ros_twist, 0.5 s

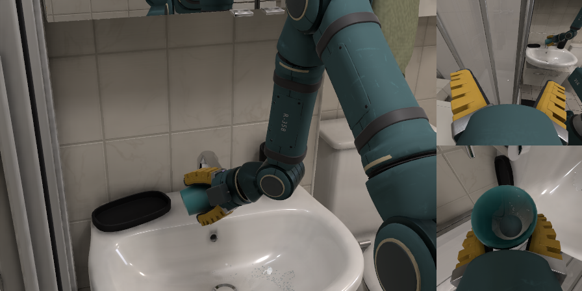R 196 -680 975, 57 -63 -52, -20 51 -84, 54. L 502 103 1145, 15 -97 -18, -98 -12 -14, 87. Camera 444 229 1564, -27 -85 -45, -96 29 1

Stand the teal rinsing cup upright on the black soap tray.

right_twist: {linear: {x: 0.039, y: -0.014, z: -0.008}, angular: {x: -0.51, y: 1.13, z: 0.82}}
right_gripper: {position: 0.044}
left_twist: {linear: {x: 0.000, y: 0.000, z: 0.000}, angular: {x: 0.00, y: 0.00, z: 0.00}}
left_gripper: {position: 0.087}
